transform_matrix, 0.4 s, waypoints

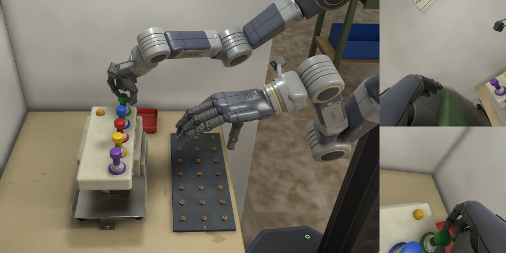R 633 -166 987, 0 0 -100, 61 -79 0, 15, tips 17 26 106, 18 67 108, 6 43 67, -9 40 59, -21 39 54. L 467 192 1137, 47 0 -88, -88 -1 -47, 96, tips 15 12 123, 21 -106 124, 4 -106 125, -13 -107 122, -28 -104 102. Base. Camera 610 819 1661, -13 -78 -62, -99 14 4
right matrix: 0.792 0.611 0.001 0.633 0.611 -0.792 -0.005 -0.166 -0.002 0.004 -1.000 0.987; gripper: 0.015; thumb: 0.017 0.026 0.106; index: 0.018 0.067 0.108; middle: 0.006 0.043 0.067; ring: -0.009 0.040 0.059; little: -0.021 0.039 0.054
left matrix: 0.007 -0.883 0.470 0.467 -1.000 -0.006 0.003 0.192 0.001 -0.470 -0.883 1.137; gripper: 0.096; thumb: 0.015 0.012 0.123; index: 0.021 -0.106 0.124; middle: 0.004 -0.106 0.125; ring: -0.013 -0.107 0.122; little: -0.028 -0.104 0.102
base: 0.000 0.000 0.000

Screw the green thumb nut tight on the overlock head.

right matrix: 0.094 0.996 -0.001 0.634 0.996 -0.094 -0.002 -0.168 -0.003 -0.001 -1.000 0.987; gripper: 0.017; thumb: 0.017 0.024 0.106; index: 0.017 0.070 0.108; middle: 0.006 0.043 0.072; ring: -0.010 0.040 0.062; little: -0.021 0.039 0.057
left matrix: 0.007 -0.882 0.470 0.467 -1.000 -0.006 0.003 0.191 0.001 -0.470 -0.882 1.138
